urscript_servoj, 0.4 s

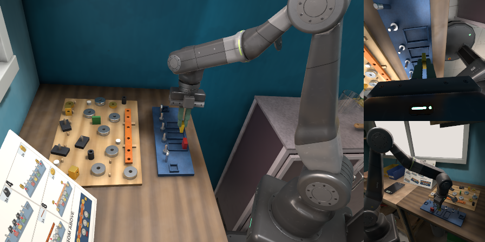R joints 11 35 89 11 64 -134, 489 -109 931, -9 19 -98, -88 -47 -1, 9. Torso joints 443. Base. Camera 335 555 1509, 18 -75 -64, -92 -36 17
servoj([0.1881, 0.6139, 1.5554, 0.1907, 1.1091, -2.3447])
rq_move(234)
set_torso([0.443])
set_base([0.000, 0.000, 0.0000])

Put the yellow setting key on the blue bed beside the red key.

servoj([0.1983, 0.6301, 1.5785, 0.1819, 1.0791, -2.3866])
rq_move(255)
